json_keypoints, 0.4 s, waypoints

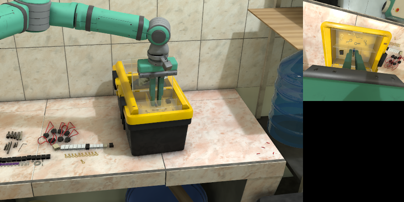R 454 -589 182, 10 1 -99, -7 100 0, 12. Camera -712 -404 858, 86 -13 -50, -14 -99 1
{"arm": {"points": [441.7, -589.9, 301.5, 455.1, -605.3, 182.1, 453.0, -573.1, 182.1]}}

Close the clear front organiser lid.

{"arm": {"points": [439.8, -590.0, 333.8, 453.2, -605.3, 214.4, 451.1, -573.2, 214.4]}}
